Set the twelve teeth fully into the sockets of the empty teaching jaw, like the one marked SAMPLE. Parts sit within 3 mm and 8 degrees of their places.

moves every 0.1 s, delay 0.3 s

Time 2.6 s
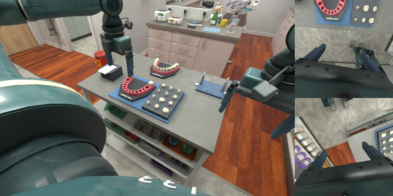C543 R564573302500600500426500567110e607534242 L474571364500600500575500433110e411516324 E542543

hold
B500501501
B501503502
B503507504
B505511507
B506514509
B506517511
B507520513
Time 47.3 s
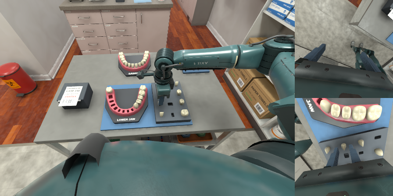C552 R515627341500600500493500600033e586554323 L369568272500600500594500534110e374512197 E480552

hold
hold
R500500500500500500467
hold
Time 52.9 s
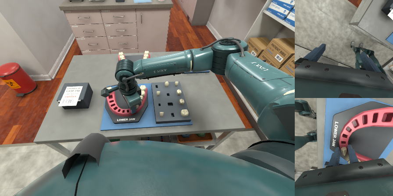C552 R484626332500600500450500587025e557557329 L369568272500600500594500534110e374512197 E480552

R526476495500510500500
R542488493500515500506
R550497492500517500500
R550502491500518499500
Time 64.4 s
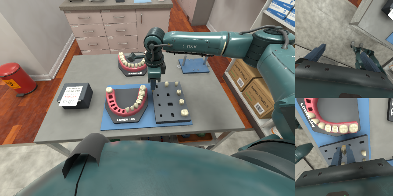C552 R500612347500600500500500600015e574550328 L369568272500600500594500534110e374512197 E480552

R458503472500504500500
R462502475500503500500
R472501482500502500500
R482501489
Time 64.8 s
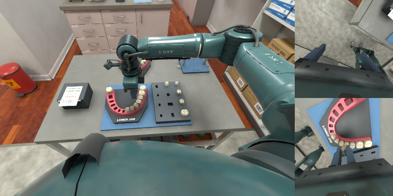C552 R480613335500600500506500600015e557551331 L369568272500600500594500534110e374512197 E480552

R492501495500501501500
hold
hold
hold
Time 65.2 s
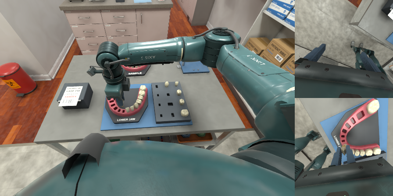C552 R474613330500600500508500600015e548552330 L369568272500600500594500534110e374512197 E480552

R499506500
R499513500
R500519500
R500521500
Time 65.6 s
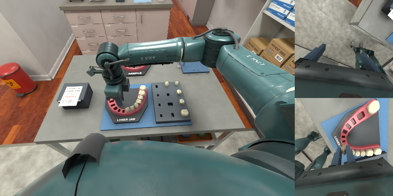C552 R473615330500600500508500600015e548553330 L369568272500600500594500534110e374512197 E480552

R500519500
R500514500
R500511500
R500511500
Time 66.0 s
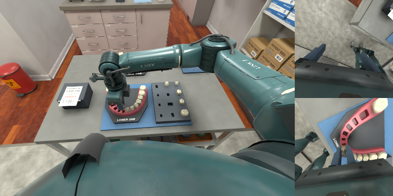C552 R473622330500600500508500600015e548557329 L369568272500600500594500534110e374512197 E480552

R500510501
R499509501
R499505500
R499502500
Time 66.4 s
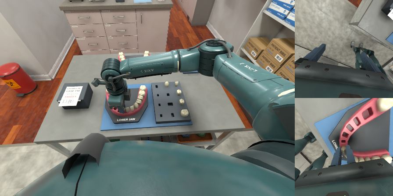C552 R474627330500600500508500600015e547559329 L369568272500600500594500534110e374512197 E480552

hold
hold
R499501500500500500511
hold
hold
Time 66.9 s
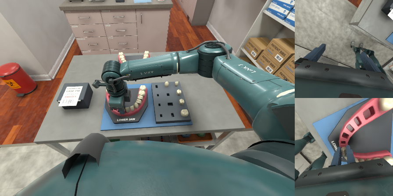C552 R473628330500600500507500600015e547560329 L369568272500600500594500534110e374512197 E480552

hold
hold
hold
hold
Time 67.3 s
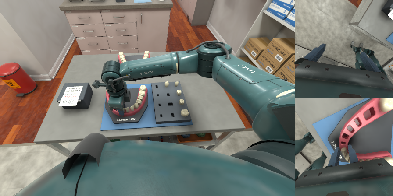C552 R473629330500600500507500600026e547560329 L369568272500600500594500534110e374512197 E480552

hold
hold
hold
R500493500
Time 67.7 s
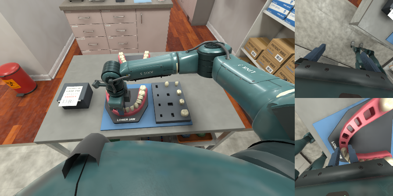C552 R473629330500600500507500600026e547560329 L369568272500600500594500534110e374512197 E480552

R501485501
R504474502
R509468506500499500500
R522476515500498500500
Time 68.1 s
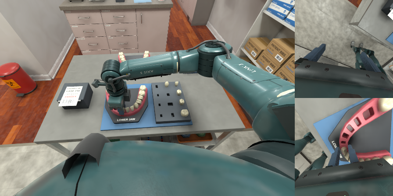C552 R473625330500600500508500600026e547558329 L369568272500600500594500534110e374512197 E480552

R536487523500498500503
R543495528500498500500
R543499528499497500500
R543501528499497500500
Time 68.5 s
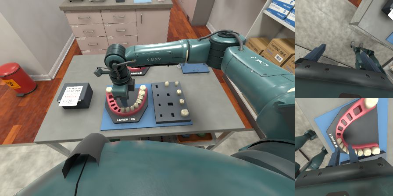C552 R483615336500600501505499600028e557553330 L369568272500600500594500534110e374512197 E480552

R543502529500498500500
R542502528500498500500
R543501528500497500500
R543500528500497500503
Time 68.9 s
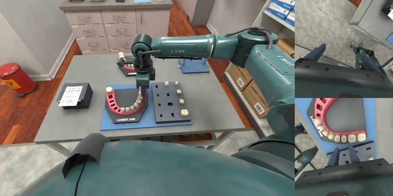C552 R502615349500600500502500600029e573551328 L369568272500600500594500534110e374512197 E480552

R543501529500498500500
R543501529500498500500
R542502527500497499500
R538507525
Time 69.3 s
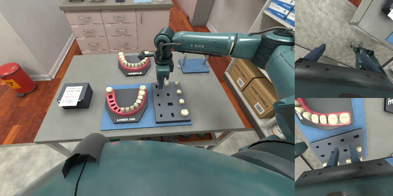C552 R521616361499600500498500600032e585550324 L369568272500600500594500534110e374512197 E480552

R530512520501498500500
R519514513
R508513506500499500500
R502508502
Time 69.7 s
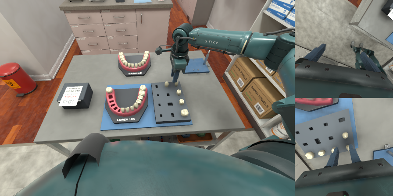C552 R537619371500600500494500600032e590550321 L369568272500600500594500534110e374512197 E480552

R500503500
hold
hold
R500506499e499498501
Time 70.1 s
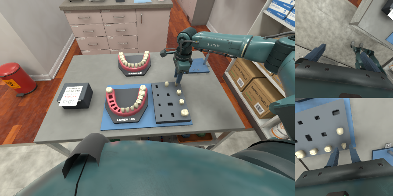C552 R540622373500600500493500600032e590551321 L369568272500600500594500534110e374512197 E480552

R500512499
R500515500
R501517500
R500514500
R500510500
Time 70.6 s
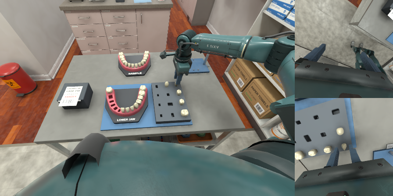C552 R540626373500600500493500600032e590552321 L369568272500600500594500534110e374512197 E480552

R500506500
hold
hold
R500499500500500500468
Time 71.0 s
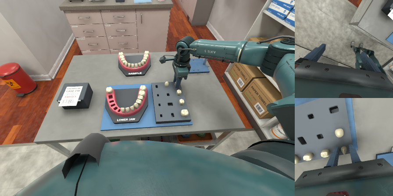C552 R540631373500600500493500600032e589554321 L369568272500600500594500534110e374512197 E480552

hold
hold
hold
hold
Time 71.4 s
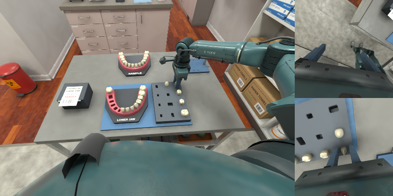C552 R540631373500600500493500600024e589554321 L369568272500600500594500534110e374512197 E480552

hold
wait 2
R500493500
R499483500
R499470500500502500500
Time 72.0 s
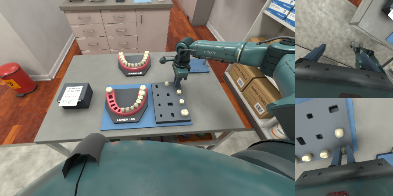C552 R540631373500600500493500600015e589554321 L369568272500600500594500534110e374512197 E480552

R496462497500503500500
R484463490500505500500
R471470482500507499500
R461484476500508499500
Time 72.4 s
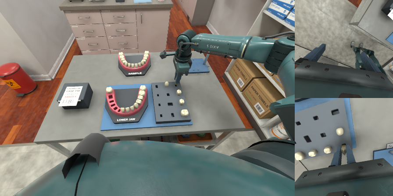C552 R539619372500600500496500600015e591550321 L369568272500600500594500534110e374512197 E480552

R455496473499508500500
R453501473499508500500
R453502473500508500500
R454502472500508500500
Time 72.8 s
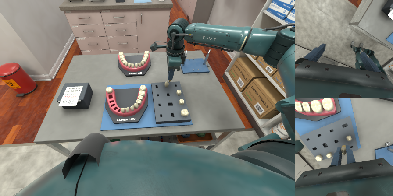C552 R520611361500600500509500600015e586548324 L369568272500600500594500534110e374512197 E480552

R453502472500508500500e468502510
R453502472500508500500e465501509
R453501472500508501500
R454501473500508501500
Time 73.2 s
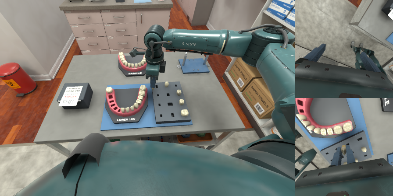C552 R502612351501600500519500598015e573549328 L369568272500600500594500534110e374512197 E480552

R455502473500508500500
R458501475500507500500
R462501478500506500500
R472501484500505500500
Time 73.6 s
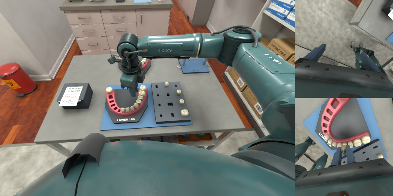C552 R482613339500600500531500595015e556552331 L369568272500600500594500534110e374512197 E480552

R482501489500503500500
R492500495
R498500499
hold
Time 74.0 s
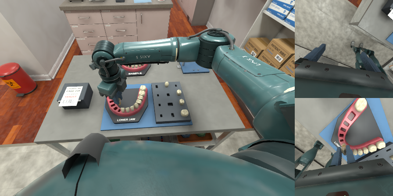C552 R469613332501600500538500593015e544553330 L369568272500600500594500534110e374512197 E480552

hold
R500506500
R500513501
R499519501
R499521500
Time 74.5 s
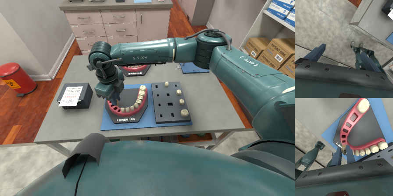C552 R469614332500600500538500593015e543553330 L369568272500600500594500534110e374512197 E480552

R500519500
R500514500
R500511500
R500511500
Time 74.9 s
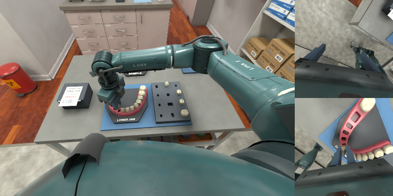C552 R468623332500600500538500593015e542557329 L369568272500600500594500534110e374512197 E480552

R500510500500501501500
R500509500
R499506501
hold
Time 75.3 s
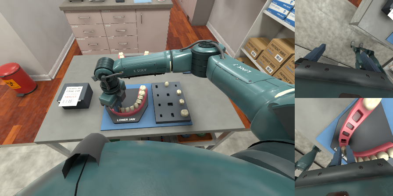C552 R469627332500600500538500593015e542560328 L369568272500600500594500534110e374512197 E480552

hold
hold
R499502501500500500511
hold
hold
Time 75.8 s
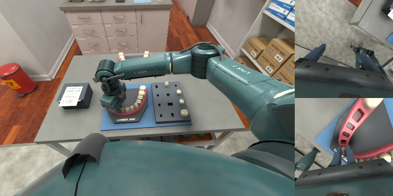C552 R469628332500600500538500592015e542560328 L369568272500600500594500534110e374512197 E480552

hold
R500499499
hold
hold
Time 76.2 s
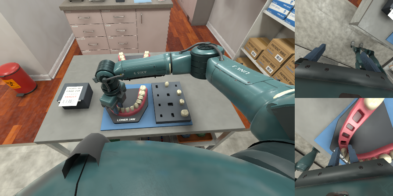C552 R468629332500600500538500592026e542560328 L369568272500600500594500534110e374513197 E480552

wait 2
R500492500
R501484501
R505473503500498500500
R512468507500497500503
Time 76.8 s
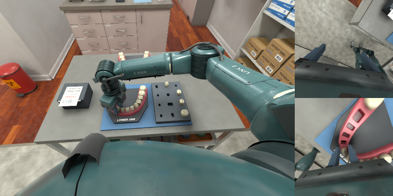C552 R468628332500600500538500592026e542560328 L369568272500600500594500534110e374512197 E480552

R524475517500494500500
R536489526500492500500
R543497530500491500500
R544500531500491500503
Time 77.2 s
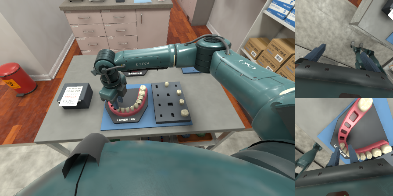C552 R474616336500600500533500594029e549554330 L369568272500600500594500534110e374512197 E480552

R544501531500491500500
R543501530500491500500
R543501530500491500500
R544501531500490500504
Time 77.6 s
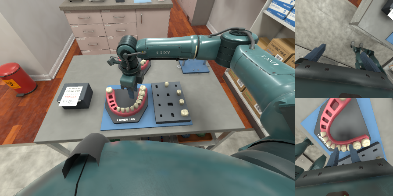C552 R491615347500600500522500598032e565552330 L369568272500600500594500534110e374513197 E480552

R544502531500490500500
R542503530500491500500
R538507527500492500500
R532511523500492500500
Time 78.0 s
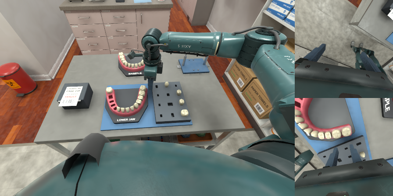C552 R510616360499600500508500600036e578550327 L369568272500600500594500534110e374513197 E480552

R520514514500494499500
R509514506501497499500
R502509502501499500500
hold
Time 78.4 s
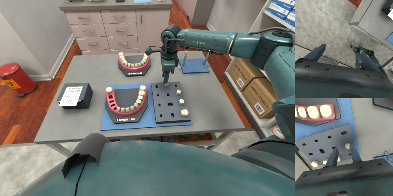C552 R526619371499600500496500600036e583551324 L369568272500600500594500534110e374513197 E480552

hold
hold
R500505500
R500511500
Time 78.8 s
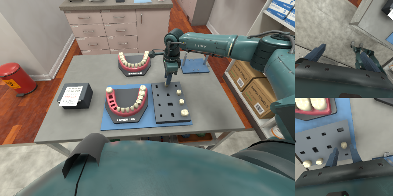C552 R527623372500600500494500600036e583552324 L369568272500600500594500534110e374512197 E480552

R500516500
R499517500
R499514500
R500510500
R500506500
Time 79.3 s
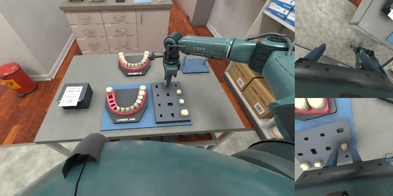C552 R527628372500600500494500600036e581555324 L369568272500600500594500534110e374512197 E480552

R500502500
hold
R500499500500500500464
hold
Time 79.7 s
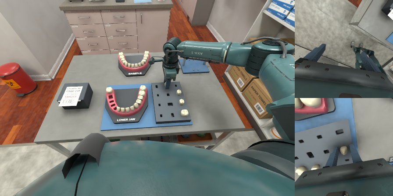C552 R527631372500600500494500600036e581556324 L369568272500600500594500534110e374512197 E480552

R500500500
hold
hold
hold
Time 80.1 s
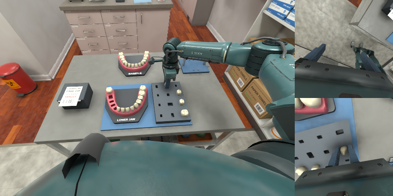C552 R527631372500600500494500600020e581556324 L369568272500600500594500534110e374512197 E480552

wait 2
R500492500
R500483500
R499469499500503500500e503484503
R495461496499507500500
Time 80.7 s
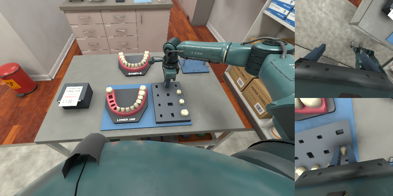C552 R527630372500600500494500600020e581555324 L369568272500600500594500534110e374512197 E480552

R482463489500511500500
R469472481500514499500
R459485475500516499500
R454496473500516500500
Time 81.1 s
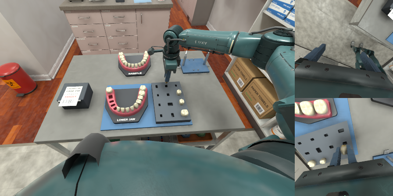C552 R523615370500600500504500600020e582549325 L369568272500600500594500534110e374512197 E480552

R452502471500517500500
R453502471499517500500
R452501471500516500500
R453501472500516500500
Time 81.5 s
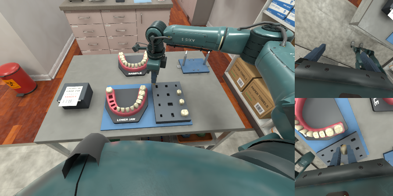C552 R504612359500600500528499596020e572549328 L369568272500600500594500534110e374512197 E480552

R453502471500517500500
R454502472500517501500
R456502473500515501500
R461501476500513500500
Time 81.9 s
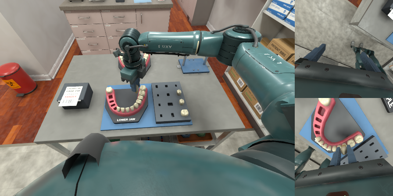C552 R483612346501600500550500586020e556551331 L369568272500600500594500534110e374512197 E480552

R471501483500510500500
R482501489500507500500
R492500495
hold
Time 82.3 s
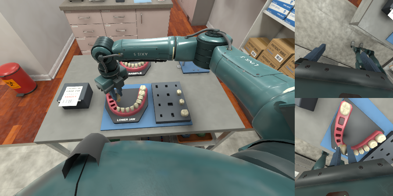C552 R466613336500600500566500575020e541553329 L369568272500600500594500534110e374512197 E480552

hold
hold
R500506500
R500513501
R500520500
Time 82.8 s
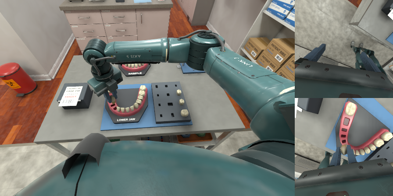C552 R464613335500600500568500573020e539553329 L369568272500600500594500534110e374512197 E480552

R499522500
R499519500
R500513500
R501511500
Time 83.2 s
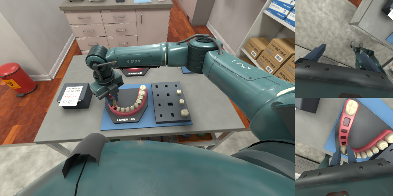C552 R464621335500600500568500573020e538557328 L369568272500600500594500534110e374512197 E480552

R500511501
R499510501
R500509500
R500506500
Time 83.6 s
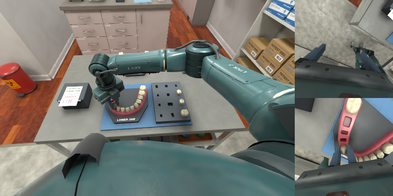C552 R464626335500600500568500573020e537560327 L369568272500600500594500534110e374512197 E480552

hold
hold
R500502500500501500510
hold
hold
